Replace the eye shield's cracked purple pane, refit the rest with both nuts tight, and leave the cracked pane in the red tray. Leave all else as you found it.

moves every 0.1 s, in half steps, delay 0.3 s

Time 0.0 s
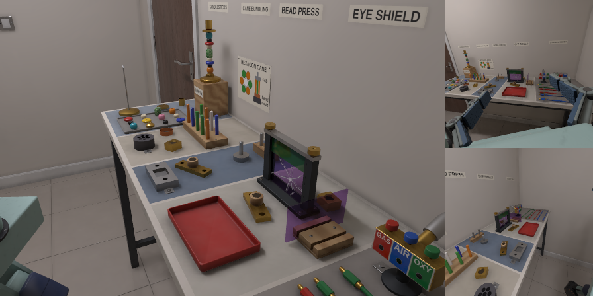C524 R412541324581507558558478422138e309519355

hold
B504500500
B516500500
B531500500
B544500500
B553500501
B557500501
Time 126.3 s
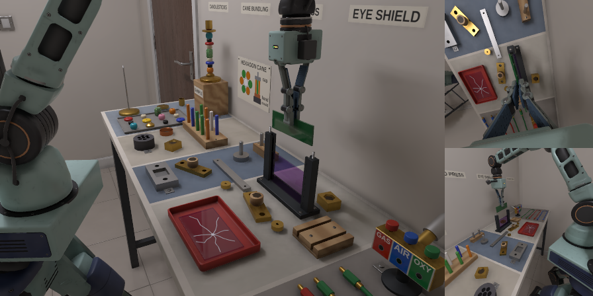C524 R538560429502600495590500543003e454479405

R500510500
R500510500
R500508500
R500510500
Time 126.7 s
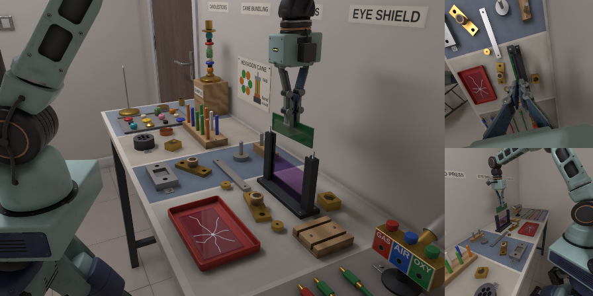C524 R538562429502600495590501543003e455479404

R500510500
R499508502
R497506503501500498500
R498504506503500500500
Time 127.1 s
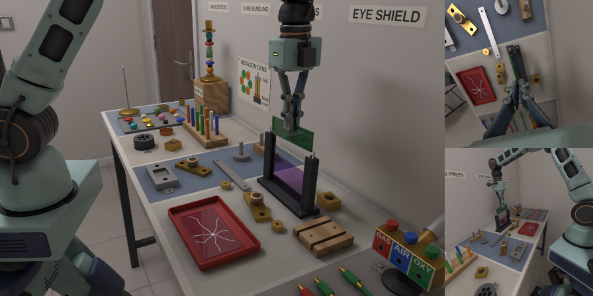C524 R538564429502600495590501543003e455479404

R497504503504500501500
R501506498507500503500
R501508498507500503500
R501508498
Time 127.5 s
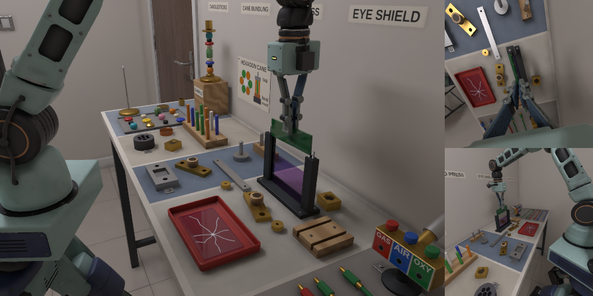C524 R537566430502600496590500543003e455479404

R501506498
hold
hold
hold
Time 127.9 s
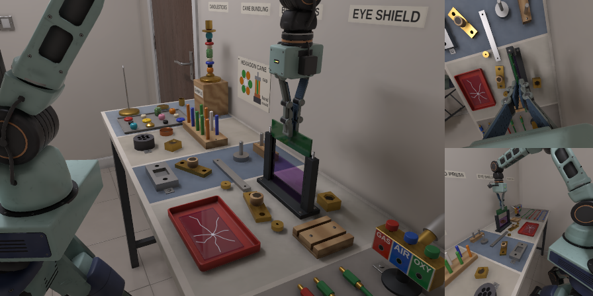C524 R538568429501600500590500543003e456480402

R500512500
R500524500
R500536500
R500540500
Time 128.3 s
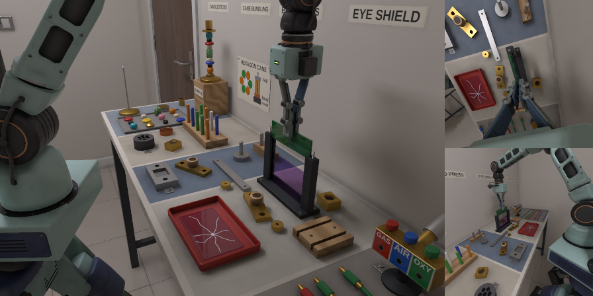C524 R538568429501600500591500543003e456480402

R500530500
R500518500
hold
R500502500
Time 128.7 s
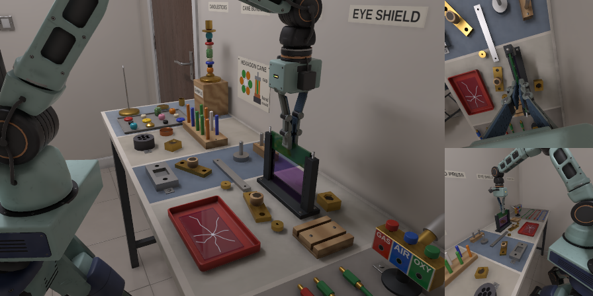C524 R538576429500600499590500543003e458481403

hold
hold
R500500500500500500520
hold
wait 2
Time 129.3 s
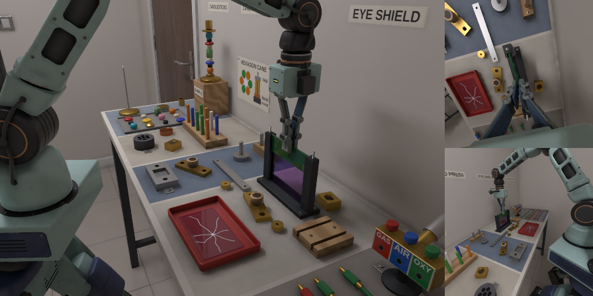C524 R538577429501600500590500543003e458481403

hold
hold
R500492500
R500476500
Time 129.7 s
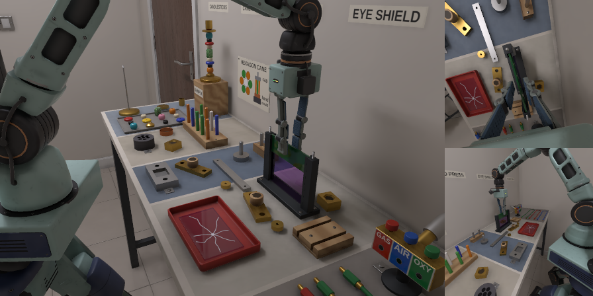C524 R538577429501600500590500543026e458481403

R490460510
R467450528
R444458550500500500512
R422480568
R410498579
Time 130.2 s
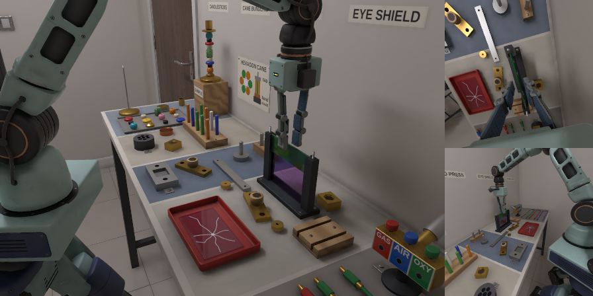C524 R537573430500600500591500543026e457480403

R409502581
R410510579
R413522576
R432550561
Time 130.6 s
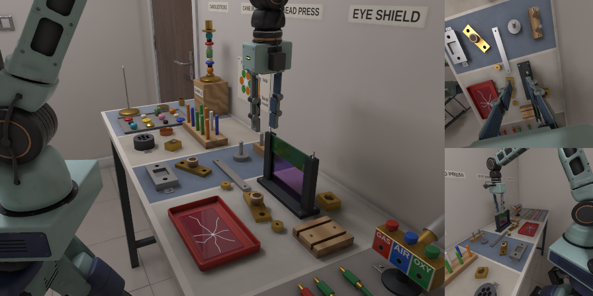C524 R522567443501600500590499543038e446474406

R461586535
R485610516e541520513
R497610503
R500590500502500501500
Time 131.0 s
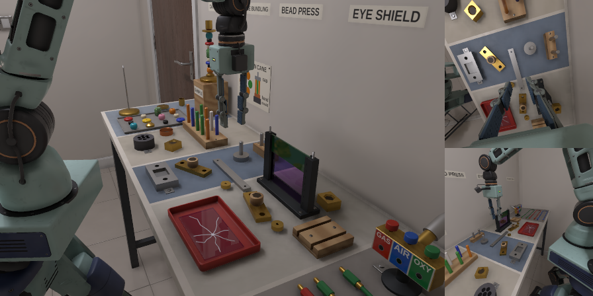C524 R504573459501600499591499542038e438471410

R498562499
R501534498
R501512498
hold
